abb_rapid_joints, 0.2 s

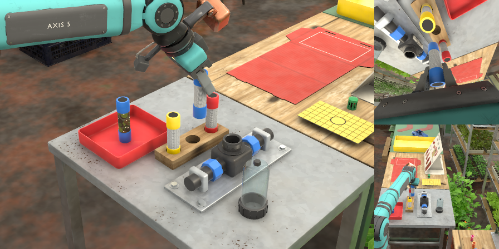R joints 3 -14 110 0 55 0, 620 -29 175, 50 -2 -87, 5 100 0, 29. Camera 24 -880 762, 45 70 -55, 84 -54 1
MoveAbsJ [3.0,-14.2,109.7,0.2,54.7,0.0], vmax, fine, tool0;
g_MoveTo 28.7;

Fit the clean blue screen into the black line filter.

MoveAbsJ [8.0,-12.7,106.4,0.7,56.3,-1.1], vmax, fine, tool0;
g_MoveTo 18.9;
